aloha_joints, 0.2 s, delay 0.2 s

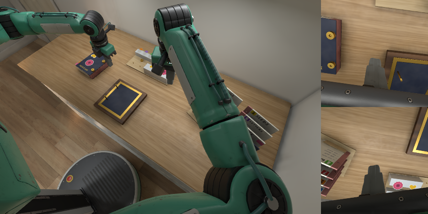R joints 81 30 -74 95 83 -102 34, 605 -112 236, 0 0 -100, -51 86 0, 0. L joints 62 49 -70 107 72 -93 61, 555 254 106, 0 0 -100, 13 -99 0, 0. Torso joints 664. Base. Camera 344 -337 659, 33 36 -87, 70 -71 -3
[1.084, 0.859, -1.220, 1.861, 1.262, -1.630, 1.070, 0.00, 1.415, 0.515, -1.298, 1.666, 1.446, -1.775, 0.588, 0.00, 0.664, 0.000, 0.000, 0.000]

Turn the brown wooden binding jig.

[1.017, 0.841, -1.246, 1.919, 1.206, -1.589, 1.207, 0.00, 1.317, 0.504, -1.386, 1.863, 1.374, -1.692, 0.279, 0.00, 0.664, 0.000, 0.000, 0.000]
